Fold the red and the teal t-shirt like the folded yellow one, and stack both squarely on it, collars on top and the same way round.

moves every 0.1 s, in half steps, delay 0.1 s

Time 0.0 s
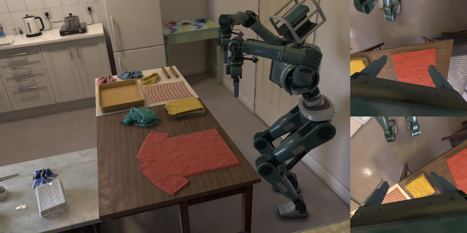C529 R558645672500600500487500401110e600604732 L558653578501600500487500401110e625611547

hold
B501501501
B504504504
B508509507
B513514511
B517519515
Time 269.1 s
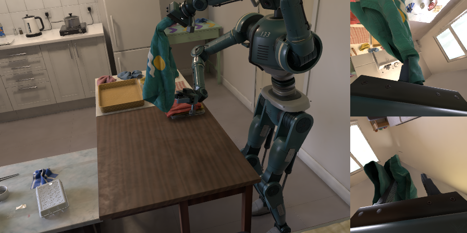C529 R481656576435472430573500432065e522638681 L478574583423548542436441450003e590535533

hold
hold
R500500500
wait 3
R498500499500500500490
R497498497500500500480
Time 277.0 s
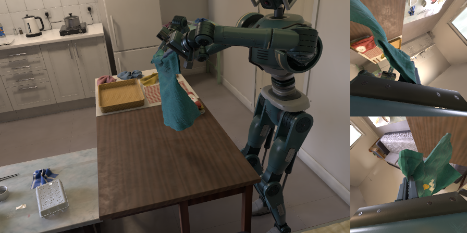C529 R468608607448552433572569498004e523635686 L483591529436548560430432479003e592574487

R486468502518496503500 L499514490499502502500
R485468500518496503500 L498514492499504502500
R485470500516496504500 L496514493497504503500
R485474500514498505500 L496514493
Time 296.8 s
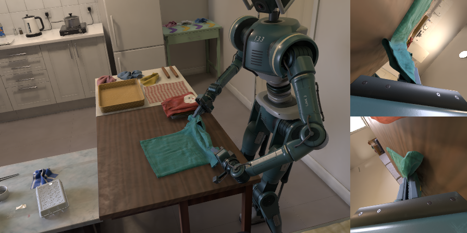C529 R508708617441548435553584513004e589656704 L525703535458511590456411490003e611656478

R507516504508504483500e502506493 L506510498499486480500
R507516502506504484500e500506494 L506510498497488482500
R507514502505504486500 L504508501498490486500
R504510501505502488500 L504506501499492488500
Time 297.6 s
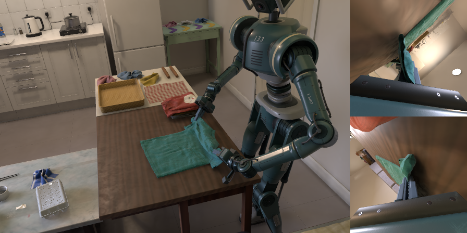C529 R509712618447560440565574516004e589657702 L527706534450520584443419486003e615652475

hold
hold
hold
hold
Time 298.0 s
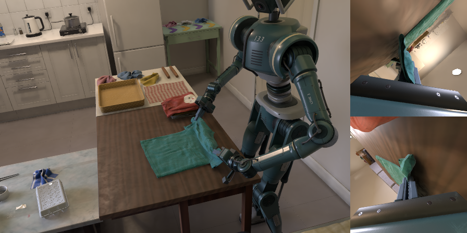C529 R509712618447560440565574516004e589657702 L527706535450520584443419486003e615652476

hold
hold
hold
hold
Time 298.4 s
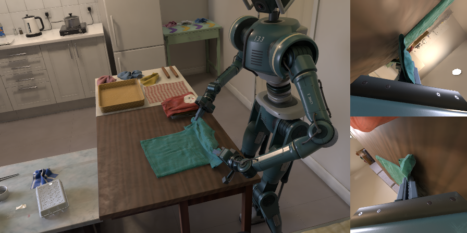C529 R509712618447560440565574516004e589657702 L527706535450520584443419486003e615652476

hold
hold
hold
hold
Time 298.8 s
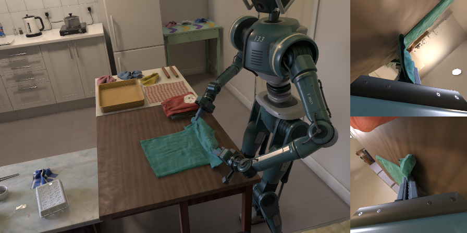C529 R509712618447560440565574516004e589657702 L527706535450520584443419486003e615652476

hold
hold
hold
hold
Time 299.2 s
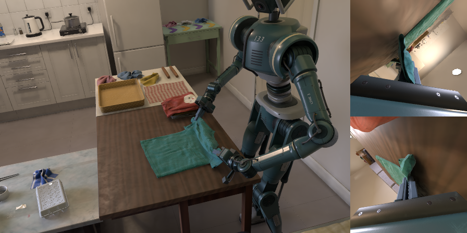C529 R509712618447560440565574516004e589657702 L527706535450520584443419486003e615652476

R500500500500500500510 L500500500499500498510
R500500500500500500504 L500500500499500498504
R500500500500500500503
L500500500500500500497
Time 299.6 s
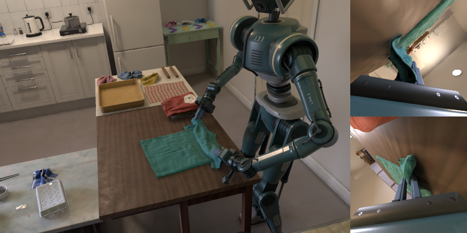C529 R509712618447559440565574516005e589657702 L527706535450521584443419486004e615652475

R502500499500500500511 L500500500500500500511
L502500499
R502498501500500500506 L502500499500500500507
L502500499
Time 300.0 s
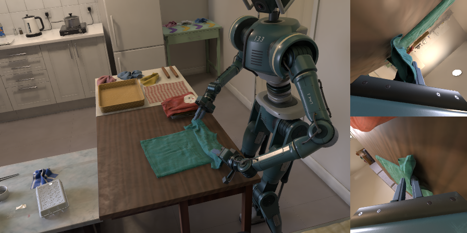C529 R510712618447559440565574516022e590657702 L527706535450521584443419486022e615652475

R503498503502502499503 L503498497
R508498506503502497500 L511498495497496497500
R515498510503504495500 L521498492496492493505
R521496517505504495500 L532498487493490491500
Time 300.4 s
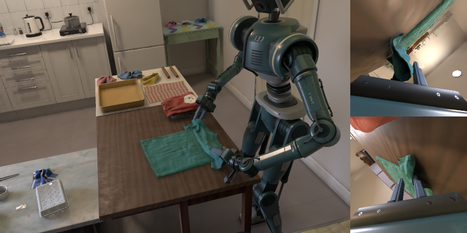C529 R511711619447562442567573516025e592657702 L529705534448523582441421486027e618649474

R528494519505502495505 L537498484494490493503
R529494521505502495500 L539498485494490493500
R528494517505504495500 L536496488495490491500
R525490514507504488500 L533494493492488486500
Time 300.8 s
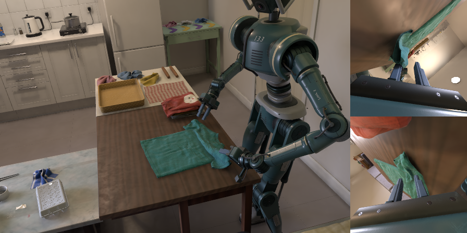C529 R517710623448566445570570517030e597653704 L537705531444530577437424484030e625642470

R524488512510504483503 L530494496490486480500
R522486511509502481500 L527492501491486475500
R521484509509502479500e491496507 L524490504491486475504
R517482508509502479500 L522490506489488476500
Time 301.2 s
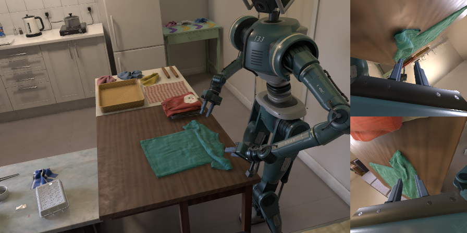C529 R522707626457576451579558520033e597651706 L544703530443545569427434482034e627631465

R514482506509504481500 L518488505490488478500
R507488504506502486500 L509492504493492483500
R502492499504500491503 L505496503495494489500
R502494499504500493500 L501496502496496493500
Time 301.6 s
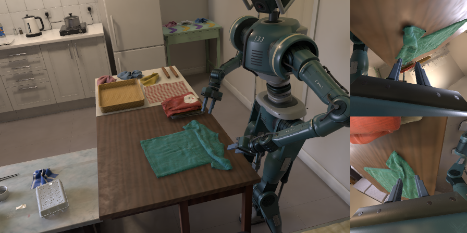C529 R524704626465582455585548521036e593651707 L546701531445556562420443481034e623623462

R502494499503500495500 L501496504496498493500
R500494500503500495500 L501496504496498493500
R500496500502502493500 L500496500496496493500
R500496500 L501498498498496494500
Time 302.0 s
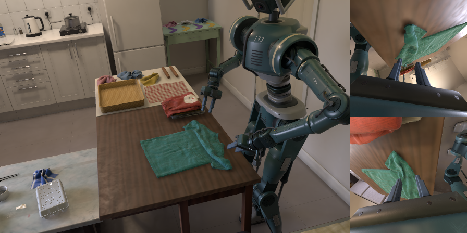C529 R524703626468585458587544522036e591652707 L546701532446560559418446480034e618619460

R502498499501500498500
hold
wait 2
L500498500
hold
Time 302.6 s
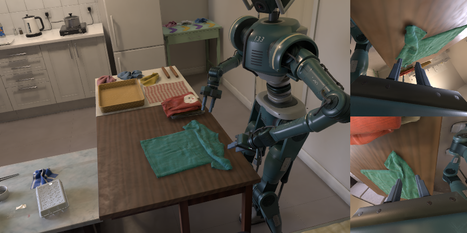C529 R524702626469585458588543522036e590652707 L546700532447561558418447480034e617618460

hold
L498500501
hold
hold
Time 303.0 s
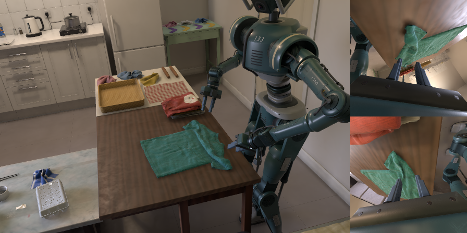C529 R524702626469585458588543522036e590652707 L546700532447561558418447480034e617618460

hold
hold
R500496500501500498500 L498498501496498495503e498498499
R499490498506500490500 L499494502491494484500e487490497
R497486497508500483500 L499490504484494473500
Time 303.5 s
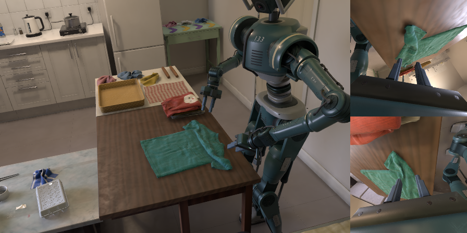C529 R525702626470586459588541522036e588653706 L546700532446561558418447479037e616617460

R497484497509502481500 L505490509479494460500
R499484496509502481503 L513486517479496452500
R498484494509500481500 L520486521482498451500e471506500
R496484493508500483500 L511486516486496462500
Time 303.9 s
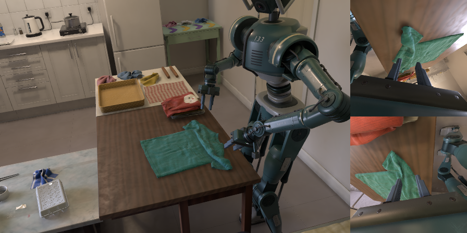C529 R524698626482592465593527524039e578657703 L545697533457577547410463479037e611617459

R495486491508500485500 L498490507486494473500
R495486491506502486500 L493488504487494477503
R494486493506502486500 L493490504488494478500
R494488493506500486500 L491490507490494480500
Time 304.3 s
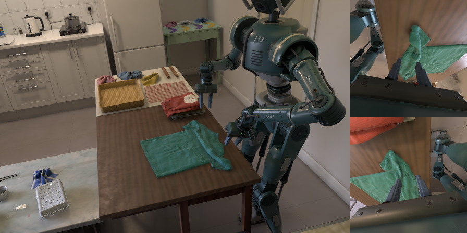C529 R523695624492595471596515524039e569661699 L545695534473589537404480479040e604620460

R493490491507500488500 L491492505491494482500
R493490491506500490500 L491492505492496486500
R493490491504500493500 L491492505492496488500
R496492495502500493500 L493494504495496489500
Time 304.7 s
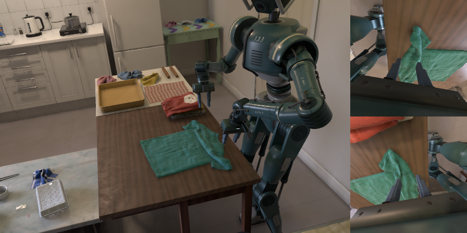C529 R521693622500597475597506524039e562663694 L543693535483594530403490476040e596622461

R497496497
hold
hold
R503506487502500501497 L497506511498500499496
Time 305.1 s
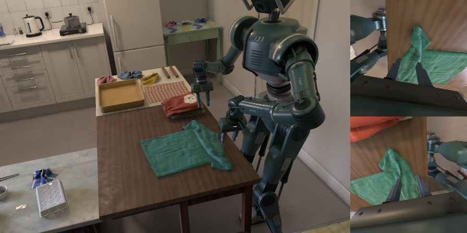C529 R521692622503597476597503524039e561663693 L543692536486595529403494475040e594622462

R503514474506500500500 L494512522493500498491
R505520465508500500495 L490520532490500494500
R506524461508500500488e473510470 L489524536490500494493
R507530459508500500500e475510468 L488530539488500493500
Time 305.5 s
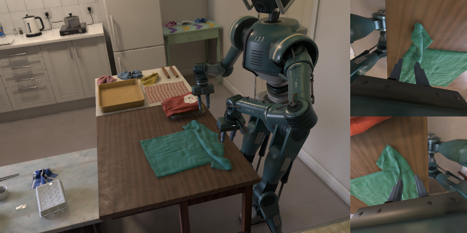C529 R522695616503598480597502524027e557666687 L541696541489597524403495475027e584628466

R507534457509500502493 L488534539488500493492
R507540457511500501500 L488540539486500494500
R506542461511500501494 L489542534485500492495
R506544467510500499500 L491544529488500493500
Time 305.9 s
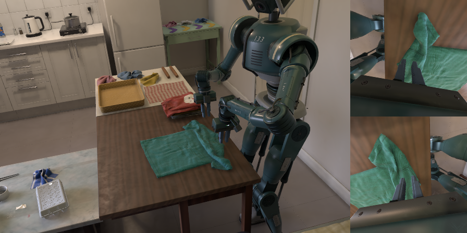C529 R523703607502599487597501525013e554670678 L539703549494599514403498476013e571636475

R505544472506500500500 L492544525490500494500
R504542478 L494544522
R503542482502500499500 L495542518
R503538487 L497536511
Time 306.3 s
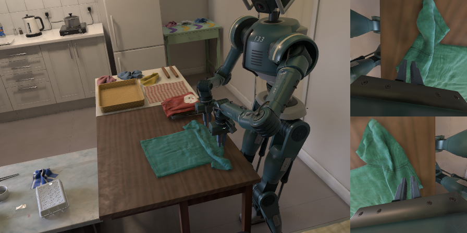C529 R524714601502600492597500525011e554672672 L537714554498600508403500476012e566642482

R502530491500500500503 L496530507500500500503
R501518498 L499518504
R500506500498500501495 L501506502500500500495
R500500500
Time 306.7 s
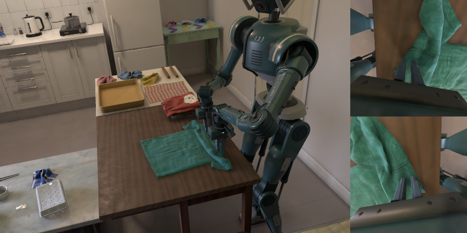C529 R525718600502600492597500525014e555673672 L536718555498600508403500476015e566644484

hold
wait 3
L499502498
R500502500
R500504500 L500504500
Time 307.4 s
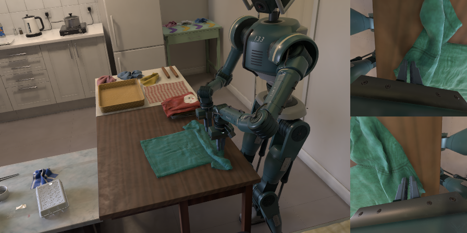C529 R525718600502600491597500525008e555673672 L536718555498600508403500476009e566644484

R500504500 L501504502
R500504500 L501504502
L500504500
R500504500 L500504500
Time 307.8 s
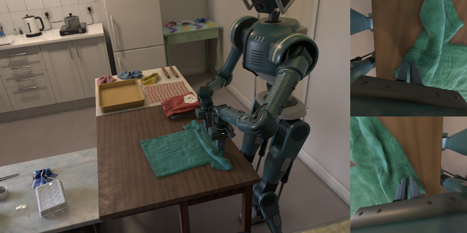C529 R525719600502600491597500525008e555673672 L536719555498600508403500476009e566644484

L500502500500500500497
hold
hold
L500500500500500500507
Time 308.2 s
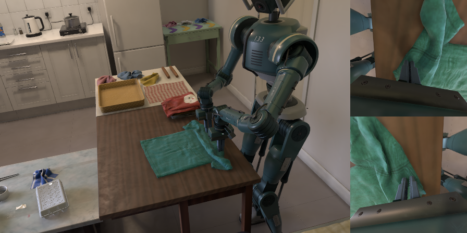C529 R525719600502600491597500525008e556673672 L536719555498600508403500476002e566644484

hold
hold
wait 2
L500502500
R500502500
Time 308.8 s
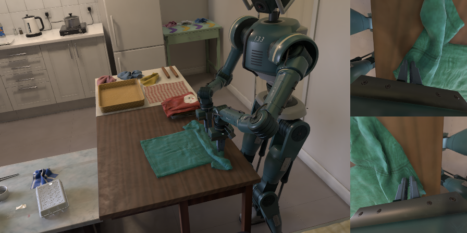C529 R525719600502600491597500525008e556673672 L536719555498600508403500476007e566644484

L500504500
R500504500 L500504500
L500504500
R500504500 L500504500
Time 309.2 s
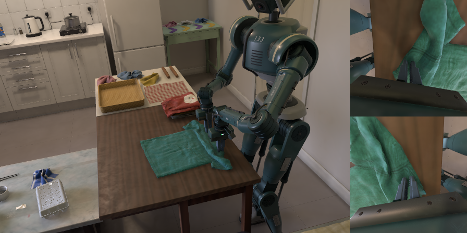C529 R525720600502600492597500525008e556673672 L536720555498600508403500476007e566645485

hold
R500504500 L500504500
hold
hold
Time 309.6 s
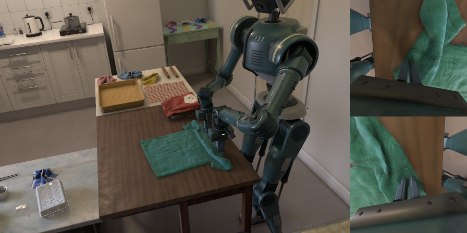C529 R525720600502600491597500525008e556673672 L536720555498600508403500476007e566645485

R500502500
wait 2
L502502499
R502502499
R504502501 L506504500500498500500
R509502502500498500500 L511504503
R511502503 L516502504500498500500
R512502505502498499500 L518502505
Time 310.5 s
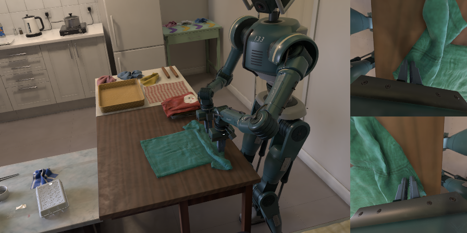C529 R526720600502600491597500525008e556673673 L538720556497600508403500475007e567645484

R514504506502496499500 L520504505500496500500
R514504506 L522504506
R516502506499496498500 L524502506499496498500
R516502506499496498500 L524504506501496498500
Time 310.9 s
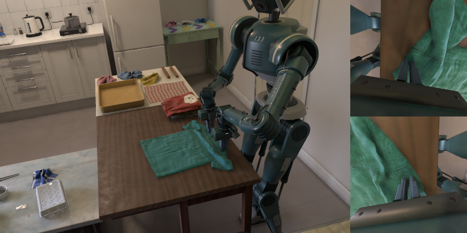C529 R528721601502600492596500527008e557673674 L542720557497600508404499473007e568646484

R516502506500496500500 L522504506500496500500
R516504506 L522502504500496500500
R514502505500498500500 L520502505
R512502505 L516504504
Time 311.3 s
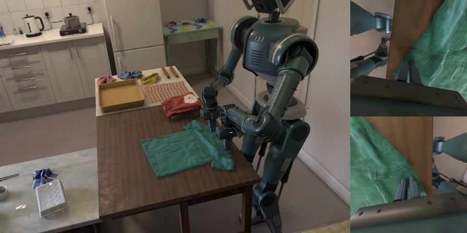C529 R532721603502600492595500530008e559673676 L546720558497600508404499470007e570648484

R509504504500498500500 L513504503499498498500
L509504502
R504502501 L507502502500498500500
L504502501
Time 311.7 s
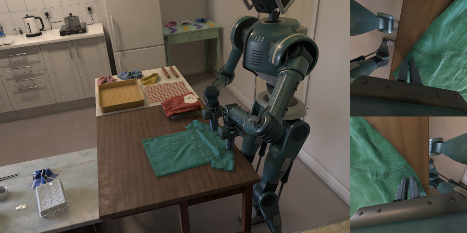C529 R533721603502600492595501531008e560672677 L548720559497600508405500469007e570648484

hold
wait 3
L502504499
L506504498
L508504500
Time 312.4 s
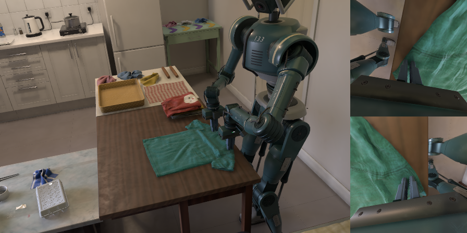C529 R533721603502600492595501531008e560672677 L549720559497600508405499469007e571649484

L508502500
L510504499
R502504501 L508504500
L506502500
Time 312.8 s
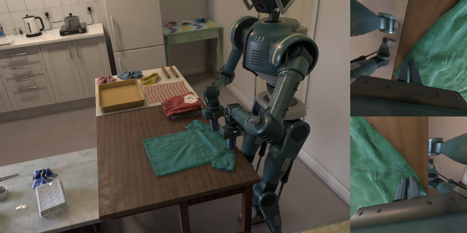C529 R533721603502600492595501531008e560672677 L550720559497600508405499469007e571649484

hold
hold
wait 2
R500486500 L499488498
R498468501499498498505 L498470499500500500503
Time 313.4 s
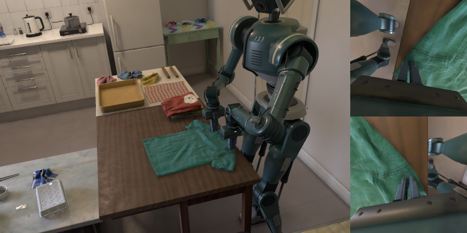C529 R533720603502600492595501531008e560672677 L550720559497600508405499469007e571649484

R494458500 L491460498
R494456500500500500503 L489458499500502500503
R492460500502506499500 L485460498500508500500
R490464501502512499500 L480460495499516502500
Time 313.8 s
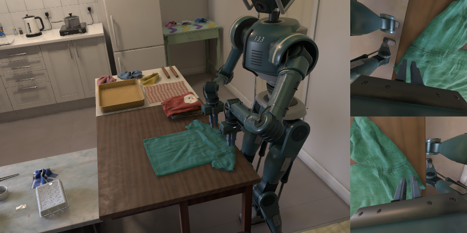C529 R532711603503600492595500530012e557672676 L548711559497600508404499472012e569645483

R488466501499514498500 L473462493497522503500
R486466502499516498504 L465462493495526505503
R482466503501516498500e479494493 L457462493495528505500
R478468504502518499506e466486499 L448462491497530505503
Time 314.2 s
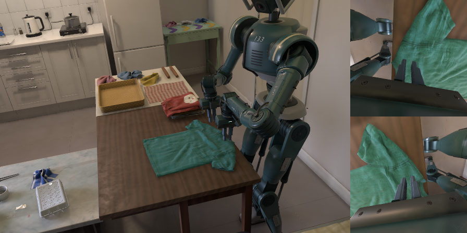C529 R530704604503600492598499520016e554671674 L543704557495600506401496487015e564639482

R474470505502518499500e462482504 L440462492497530505500
R474470505501520498500e460480505 L435464491495530505500
R474470505501520498500e462478504 L431466492496532507500
R473472507501520498504e462476506 L426468493496534507504
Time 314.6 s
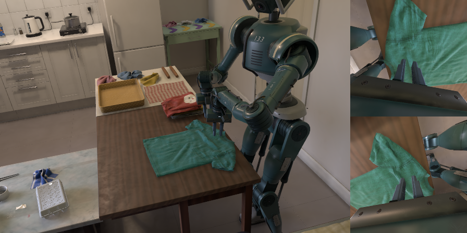C529 R524697604503600492600498506018e546667675 L530696556492600505401492510018e558632483

R474474505501520498500e465476508 L425468498496534507500
R474474505502522499500e464476506 L426470502495536505500
R476474504502522499500e467474507 L429472505493536504500
R481472505501520498504e469474507 L430474509489534505504
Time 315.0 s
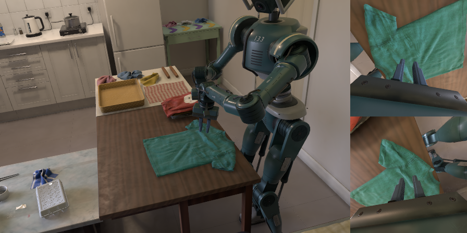C529 R519692606502600493600497490022e538662677 L514689555489599504407489535022e552626487

R481472505501520498500e469472507 L430474511489534505500
R481474505501520498500e471472506 L431476513488534503500
R482476503501520498500e471472506 L431476515488534503500
R482478503501520498503e472470505 L432478517488534503503
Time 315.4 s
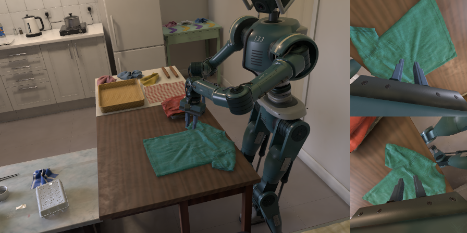C529 R515686607503600494597495476026e532656678 L499684558487599499419490558026e543620495

R483478505502520499500e475470507 L432480519488532503500
R485478504502520499500e475468507 L433482520490530503500
R485480504501518498500e479474506 L435482520490530503500
R485482504501516498500e484480502 L437484519491530505500
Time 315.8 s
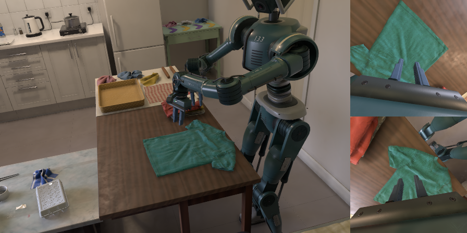C529 R511681608503600495592495461029e527650679 L485680562485599495435494576029e537616507

R486484504501516498500e488482501 L439486521491528505500
R491486505501516498504e488482503 L444488522490526503504
R490488503502514499500e488484503 L448490523492524502500
R490490503502514499500e488484503 L450492522493522504500
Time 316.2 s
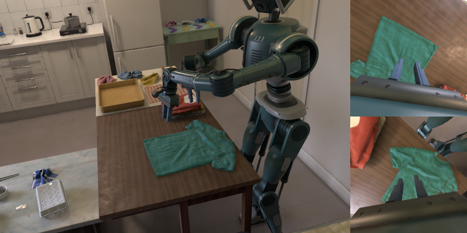C529 R509678608504600495587494451033e524646680 L472677566482598491452499588033e533614518

R490490503502512499500e490484503 L453494519493520504500
R493492504501510498500e491484505 L459496517494518502500
R495492504501510498500e493486504 L464496518494516502500
R494494502500508500500e493486504 L469496517495514504500
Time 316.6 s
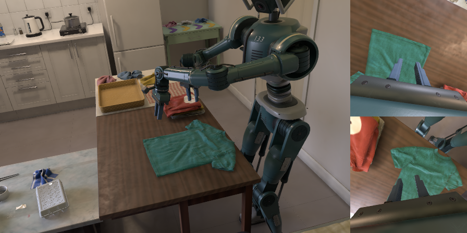C529 R507676609505600496582494443033e522643680 L462676571480597490465503594033e531613530

R496496501500504500500e495490504 L482498509
R500500500500502500500 L494500502500502500500
hold
L500500500500500500500
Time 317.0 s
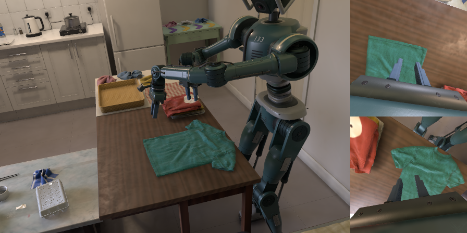C529 R506675609505600496580494440033e521642681 L459675572478597489470504595033e531613533

hold
B500495500
B500487500
R499500502 B501478501
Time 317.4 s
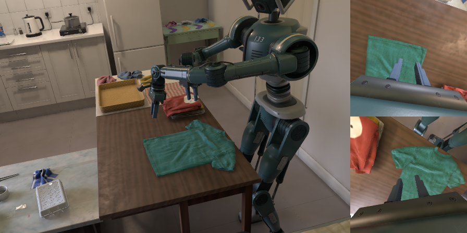C529 R506675611505600496580494441033e521642683 L459675574478597490470504595033e530613535

B501473501
B502472501
B501475500
B501481500
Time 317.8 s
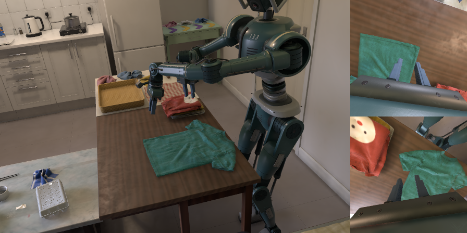C529 R502675622505600496580494441033e517642694 L455675585478597489470504595033e527613546

B500489500
hold
hold
hold
